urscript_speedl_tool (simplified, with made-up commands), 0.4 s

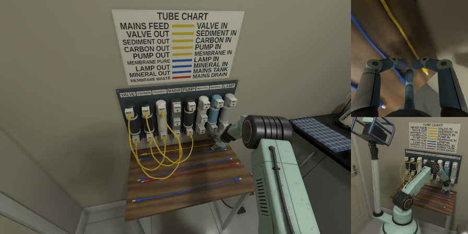R 291 719 647, -9 90 44, 77 -22 60, 13, tips 0 -15 133, 12 7 133, -13 7 133. Base. Head -8 36. Camera 1547, 0 59 81, 100 0 0

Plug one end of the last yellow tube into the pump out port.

speedl(in_tool([0.056, 0.033, 0.056, -0.13, 0.22, 0.00]), a=5)
rq_move(255)
set_thumb([0.000, 0.014, 0.000])
set_index([-0.015, -0.008, 0.000])
set_middle([0.011, -0.006, 0.000])
set_base([0.000, 0.000, 0.000])
set_head([0.00, 0.00])
